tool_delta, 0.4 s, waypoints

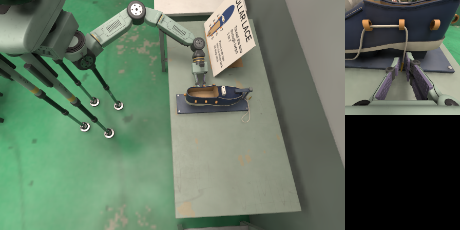R 163 981 531, 9 42 -90, -99 0 -10, 15. Base. Camera 1024, 0 93 36, 100 0 0

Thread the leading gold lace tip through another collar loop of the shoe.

R500500504500500500501
